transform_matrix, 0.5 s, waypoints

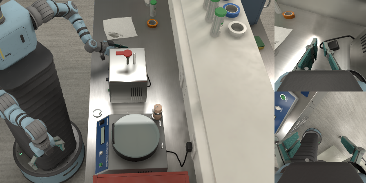R 553 -212 226, 0 0 -100, 0 -100 0, 120. L 245 576 60, 41 79 -46, 91 -41 10, 17. Camera 1223 -424 1505, -40 45 -80, 74 68 2
right matrix: 1.000 -0.001 -0.001 0.553 -0.001 -1.000 0.000 -0.212 -0.001 0.000 -1.000 0.226; gripper: 0.120
left matrix: 0.113 0.906 0.409 0.245 0.454 -0.413 0.790 0.576 0.884 0.097 -0.458 0.060; gripper: 0.017

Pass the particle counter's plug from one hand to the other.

left matrix: 0.696 0.598 0.396 0.255 0.065 -0.603 0.795 0.577 0.715 -0.528 -0.459 0.051
